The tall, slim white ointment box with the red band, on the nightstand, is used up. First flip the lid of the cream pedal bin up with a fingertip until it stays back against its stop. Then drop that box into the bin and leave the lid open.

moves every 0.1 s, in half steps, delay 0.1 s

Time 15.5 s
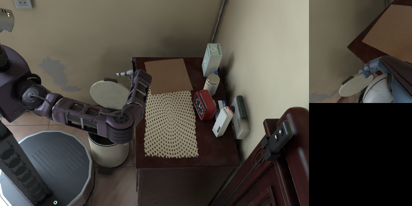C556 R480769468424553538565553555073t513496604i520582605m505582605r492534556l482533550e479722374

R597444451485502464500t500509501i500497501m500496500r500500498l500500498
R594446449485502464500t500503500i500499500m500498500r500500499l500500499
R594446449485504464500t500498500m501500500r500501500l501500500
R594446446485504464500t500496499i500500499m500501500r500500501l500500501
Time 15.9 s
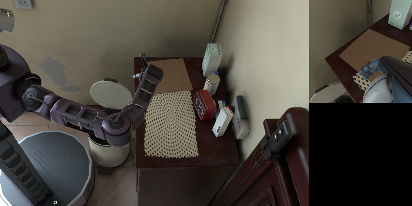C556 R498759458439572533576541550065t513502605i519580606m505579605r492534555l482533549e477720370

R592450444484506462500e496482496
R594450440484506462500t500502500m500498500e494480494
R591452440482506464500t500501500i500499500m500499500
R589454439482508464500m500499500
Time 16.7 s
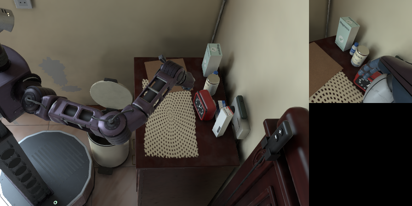C556 R535742434483597518593509537066t513500604i519579605m505579605r492534556l482533550e476714369

R586470430481510462500t500501500m500499500
R586476428478510462500m500499500
R585482426478510462500e499492501
R583484425477510464500t500501500i500499500m500499500e497494503
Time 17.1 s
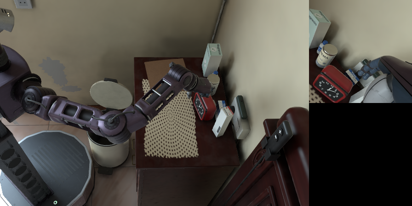C556 R552737420507600505595491531063t513502604i519577605m505578605r492534556l482533550e476714370

R578484425478510465500t500501500
R569486431480510466500t500504500i500498500m500498500
R557490444482508472500t500501500
R536492462488506480500m500499500
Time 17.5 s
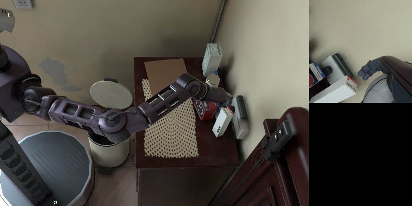C556 R567735406528595491593475528060t513504604i519576605m505576605r492534556l482533550e476713371

hold
hold
hold
hold
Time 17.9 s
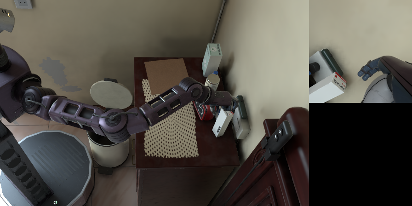C556 R571734402534593487592470527059t513504604i519575605m505576605r492534556l482533550e476713371

hold
hold
hold
hold
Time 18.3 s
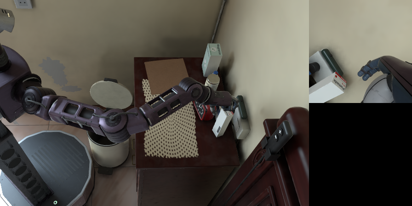C556 R571734402534593487592470527059t513504604i519575605m505576605r492534556l482533550e476713371

R513510510497500494500t500501500i500499500m500498500
R529522519493500490500m500499500
R537540525488496489500t500506500i500497500m500497500r500500499
R534550522487494490500t500503500m500497500r499500500
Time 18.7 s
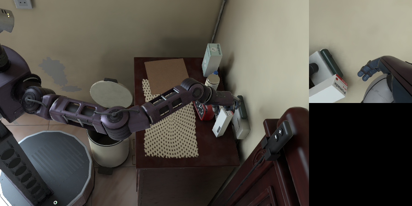C556 R575737404537591484591468528058t513504604i519575605m505575605r492534556l482533550e477713373

R524554512490494493500t500505500i500497500r500500499
R514550505496494496500t500502500i501496500m500496500r500500501
R506544503499496499500t500504500i500497500m500498500r501500500
R500538503500496500500t500501500i500498500m500498500
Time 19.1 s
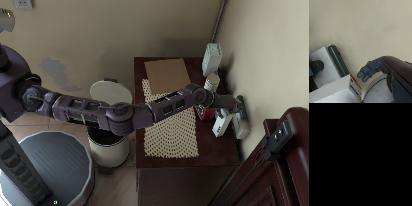C556 R580747406541589481588466533049t513509604i520570605m505571605r492534555l482533550e480716379

R497524503
Rr499500500
hold
Rt500505500i500495500m500495500
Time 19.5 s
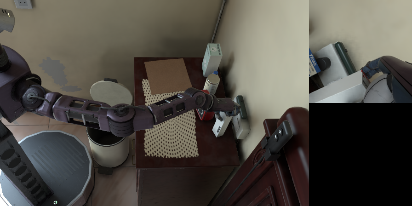C556 R580751406541589481588467534047t513510604i520569605m505570605r492534555l482533550e480718379

hold
Ri500495500m500495500
Rt500504500i500495500m500495500
Rt499504500i500495500m500495500
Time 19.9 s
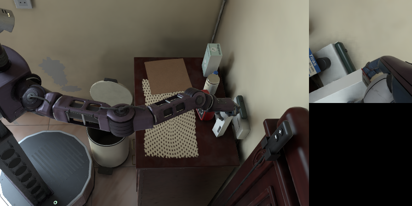C556 R580751406541589481588467534038t513514605i520564605m505565605r491533555l482533550e480718379

Ri500495500m500495500
Rt500499500i500496500m500499500
Ri500496500
Ri500495500
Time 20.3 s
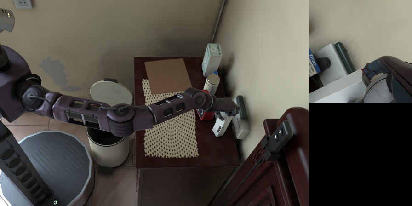C556 R580751406541589481588467534033t513514605i520559605m505561606r491533555l482533550e480718379

Rt500503500i501500500m500499500
Rt500509499i500499500m500496499r500500499l501500499
Rt501515497i499497499m500494498r500500498l501500498
R497496500t501517496i499493498m500492497r500500497
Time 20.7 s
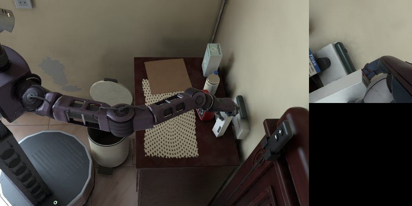C556 R580751406541589481588467534032t513515605i520558606m505561605r491533555l482533550e480718379

R497484500504502498500t501515497l501500498
R496470499508502500500t501515497i499491498m500491498r500500498l501500498
R490454499510504498500r500500498
R484444499508504500500m500492498r500500498l500500498
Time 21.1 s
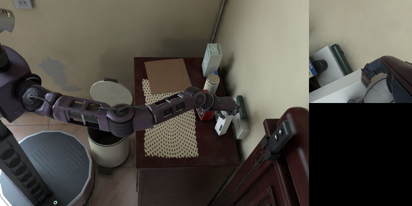C556 R580748406541590484588465532029t513517604i520557605m505559605r491533552l483533547e480717378

R480446500
R482456499i499493498r500500498l500500498
R487474502
hold
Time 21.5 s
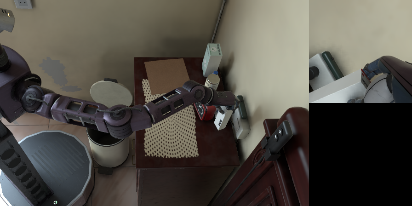C556 R577739406541590486589464530029t513516605i520557605m506559605r492533550l482533545e478715376

R496498502m499493498r500501498l500501499
hold
hold
R473494496499498501500
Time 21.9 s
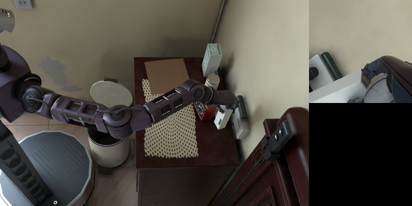C556 R577738406541590486589464530029t513516605i519557605m505559605r492534548l482534544e478715375

R448490494499494504500r500501499l500501499
R415484490500490506500
R391482492499484507500
R378486505500480508500
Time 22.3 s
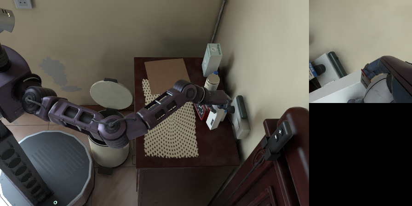C556 R566737405539591487588467534029t513516605i519557605m505559605r492535547l482535543e475717367

R376492520503476508500
R382500539506472508500r500501500
R388506553506470508500
R392510563506468508500
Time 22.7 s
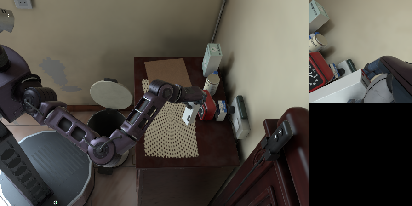C556 R544736410537593495583469547029t513516605i519557605m505559605r492535547l482535543e468727354

R395510569506466508500
R397510570507464510500
R397510573506464511500
R398508571503464511500
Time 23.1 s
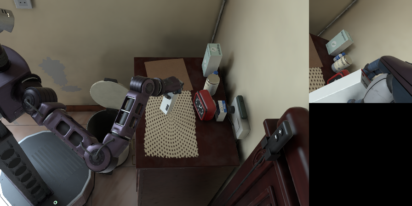C556 R524738423532594507572471563029t513516605i519557605m505559605r492536547l482535543e465731351

R395506571502464513500
R394508570500464514500
R395512569499464513500
R398522569496464513500
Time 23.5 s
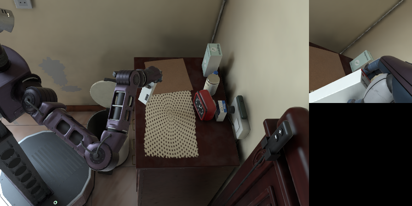C556 R504740436523596514558475578029t513516605i519557605m505559605r492536547l482535543e466729352

R401532568496462513500
R408548567493462513500
R415562565492462511500e520474531
R422576564492462509500e522468538
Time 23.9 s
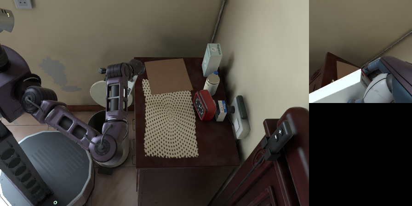C556 R486747449513598514539482590029t513516605i519557605m505559605r492536547l482535543e469726356

R431586561492464509500
R440596556492464506500
R446602553492466506500t500516496m500494498
R452606550493466504500
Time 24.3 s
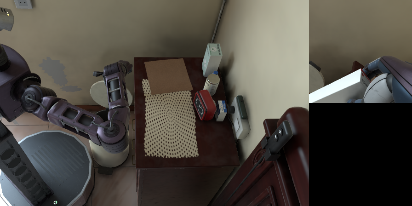C556 R474764460505599510517489598029t513517604i519557605m505559605r492536547l482535543e474720365

R456608546493468504500
R458610543494470503500e529512583
R460614542497472503500e526520586
R463614539499472501500
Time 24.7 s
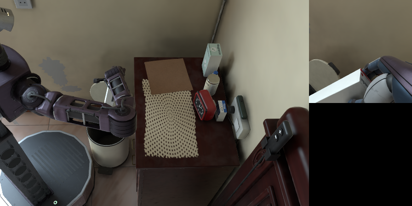C556 R466784468501600506497494600029t512517604i519557605m505559605r492536547l482535543e480720379

R465616536499474501500
R467616532499476501500
R467618529500478500500
R468618528501480499500
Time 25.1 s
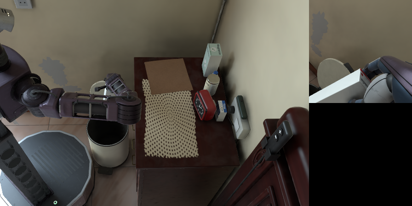C556 R460806475499600505481495598029t512517604i519557605m505559605r492536547l482535543e484728395

R469620526501482499500
R472620523503484500500
R475622520504484498500
R478622517504486498500
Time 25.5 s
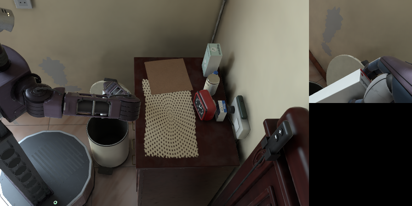C556 R454829480499600506469494595029t512517604i519557605m505559605r492536547l482535543e483743406

R479622513506488497500
R482622507506492497500
R484622502506494494500
R489618497506494494500
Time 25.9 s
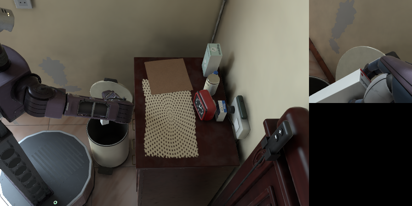C556 R451852482500600509462492592029t512517604i519557605m505559605r492536547l482535543e477761413

R489614495506496494500
R490612490506498494500
R491608489506498494500
R493594487
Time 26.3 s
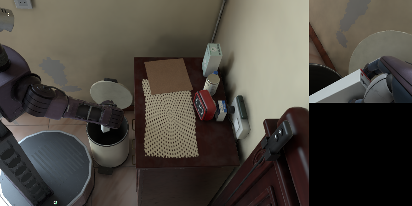C556 R450874482503599512459490591029t512517604i519557605m505559605r492536547l482535543e466777417

R493574490504500496500
R496542493
R497516497t502516497
hold
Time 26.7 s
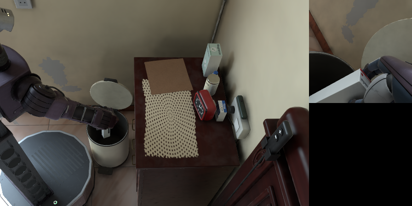C556 R449886480505599514459489590029t512517604i519557605m505559605r492536547l482535543e453788421

hold
hold
Rt501508498i500496499m500497499
Rt499500500i500499500m500499500
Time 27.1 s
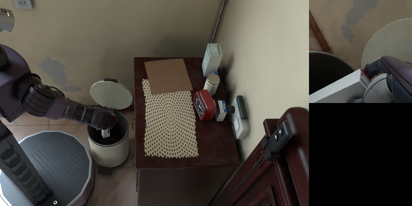C556 R449887480505599514459489591029t513517605i519557605m505559605r492536547l482535543e453788421

Rt500498500i500502500m500502500
Rt500496500i500504500m500504500
Rt500496500i500505500m500505500
R500500500t500498500i500505500m500504500r500500501l500500501
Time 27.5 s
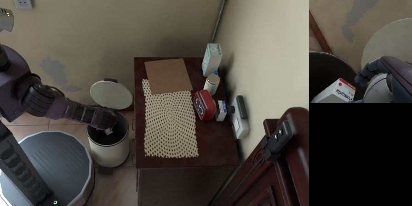C556 R449887480505599514459489591035t512514605i520560605m505562605r492536547l482535543e453788421

Ri500504500r500498503l500500502
Rt500501500r500499505l501498504
R498492496t500499500i500504500m500503500r500499503l500499503
R497476486500502503500r500500502l501498504
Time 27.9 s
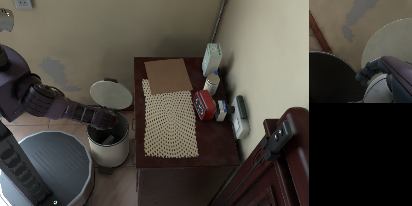C556 R449887480505599514459489590040t512512605i520565605m505565605r492534551l482534546e453788421

R498454473500502508500t500496500i500505500m500505500r500500502l500499503
R498430462502504513500
R496416452502504516500t500495500i500505500m500505500r500500502
R495408448500506517500r500500502l500500501
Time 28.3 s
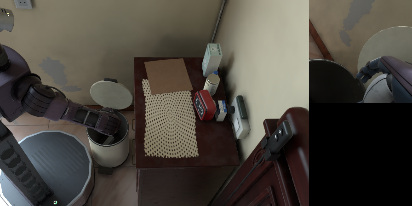C556 R448877474500599515461486591048t512509605i520570605m505569605r492534553l482533549e461783412

R495410448500506517500t500495500i500505500m500505500
R493410449500506517500
R493420455502504516500t500495500i500505500m500505500r500500501
R494436463499502513500
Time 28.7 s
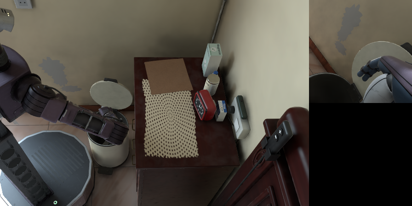C556 R447859465491598515467482593058t512504605i520575605m505575605r492534555l482533550e471772397

R495460476500502508500
hold
R498496496
hold
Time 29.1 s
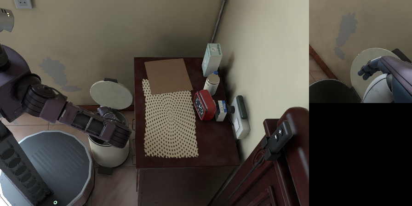C556 R447852461486598516469480593063t512501605i520578605m505577605r492534555l482533550e474765390

hold
hold
hold
hold
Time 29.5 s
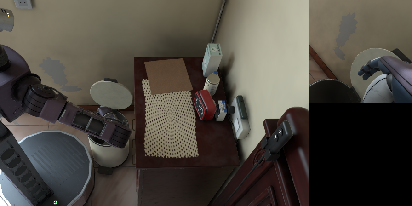C556 R447852460486598516469480593064t512501605i520578605m505577605r492534555l482533550e474765390

R500500500
hold
hold
hold
